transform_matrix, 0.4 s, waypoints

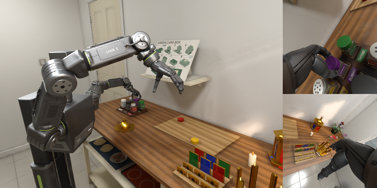R 567 -108 1299, 0 0 -100, 100 0 0, 81, tips 13 -10 103, 18 89 104, 3 90 105, -11 90 102, -24 88 86. L 212 791 952, -3 0 -100, -91 -42 3, 41, tips 14 -12 104, 20 -65 105, 6 -65 105, -8 -33 51, -18 -33 46. Base. Camera 619 -786 1491, -21 93 -29, 98 20 -5
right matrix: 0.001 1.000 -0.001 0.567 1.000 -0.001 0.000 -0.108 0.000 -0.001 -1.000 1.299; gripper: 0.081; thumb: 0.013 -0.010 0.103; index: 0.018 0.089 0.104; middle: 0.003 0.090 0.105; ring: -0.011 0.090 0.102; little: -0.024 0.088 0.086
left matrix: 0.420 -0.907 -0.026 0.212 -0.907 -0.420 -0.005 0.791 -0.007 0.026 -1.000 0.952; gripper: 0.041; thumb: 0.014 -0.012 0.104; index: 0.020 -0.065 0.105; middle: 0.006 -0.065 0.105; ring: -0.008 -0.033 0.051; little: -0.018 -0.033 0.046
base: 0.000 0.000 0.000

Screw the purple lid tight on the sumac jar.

right matrix: 0.002 1.000 -0.001 0.568 1.000 -0.002 -0.002 -0.107 -0.002 -0.001 -1.000 1.299
left matrix: 0.097 -0.995 -0.005 0.215 -0.995 -0.097 0.005 0.791 -0.005 0.005 -1.000 0.952; gripper: 0.026; thumb: 0.013 -0.023 0.103; index: 0.019 -0.059 0.105; middle: 0.005 -0.059 0.104; ring: -0.008 -0.034 0.048; little: -0.018 -0.034 0.044
